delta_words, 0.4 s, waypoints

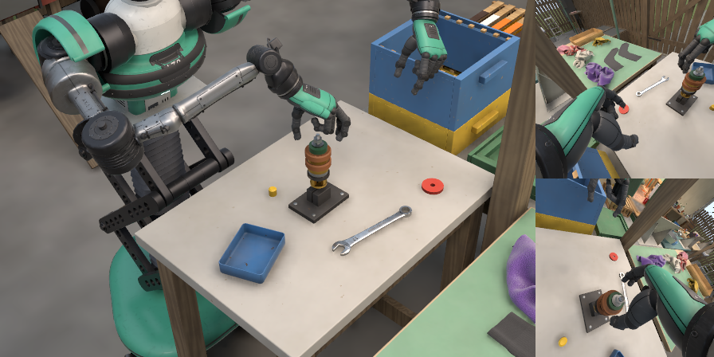R 55 924 1244, 0 100 1, 100 0 -1, 72, tips 15 3 125, 24 90 126, 6 90 126, -10 40 66, -22 39 60. L 265 908 1408, -40 91 -15, -37 -1 93, 41, tips 15 -9 124, 15 -85 125, 6 -43 74, -10 -40 66, -22 -39 60. Base. Camera 1941, -4 64 77, 100 6 0

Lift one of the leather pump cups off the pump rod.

R down 44 near 1 tipaway 0 close 1t500500500i500500500m500500500r500500500l501500500 L right 4 up 1 away 4 tipnear 1 cw 2 close 1t500500500i500500500m500500499r500500500l500500500 B500500500
